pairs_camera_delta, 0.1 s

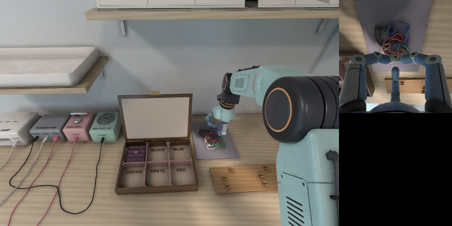R 225 74 755, -4 71 70, 87 36 -33, 24, tips 0 -20 132, 18 10 133, -17 10 132. Base. Head -8 40. Camera 1407, 0 -77 -64

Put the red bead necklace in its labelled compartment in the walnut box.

position x=+1 y=+12 z=+6 rotation rx=-3.5 ry=+0.2 rz=-1.8 grip=+1 thumb thumb_x=+0 thumb_y=+0 thumb_z=+0 index index_x=+0 index_y=+0 index_z=+0 middle middle_x=+0 middle_y=+0 middle_z=+0 | base forward=+0 left=+0 turn_left=+0.0 | head pan=+0.0 tilt=-0.1
